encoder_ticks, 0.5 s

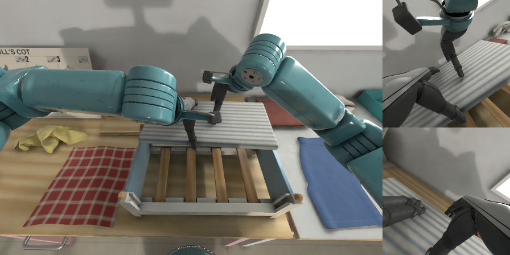R joints 74 26 -53 111 43 -99 69, 543 -75 979, -3 21 -98, 100 -5 -4, 96, tips 24 -31 115, 19 85 125, 2 84 125. L joints 99 23 -84 126 55 -90 102, 441 -3 978, -2 -21 -98, -100 5 1, 96, tips 22 -1 126, 26 -140 101, 4 -153 102. Torso joints 246. Base. Head 0 49. Camera 173 0 1297, 66 0 -75, 0 -100 0
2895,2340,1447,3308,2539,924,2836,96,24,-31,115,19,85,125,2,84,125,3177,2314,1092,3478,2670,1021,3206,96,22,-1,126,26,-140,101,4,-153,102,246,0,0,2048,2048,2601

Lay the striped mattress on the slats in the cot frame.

2894,2339,1446,3310,2541,924,2837,96,23,-32,114,24,84,125,7,83,125,3177,2312,1092,3474,2669,1020,3207,96,13,-10,127,26,-140,101,4,-154,102,246,-11,0,2048,2047,2601
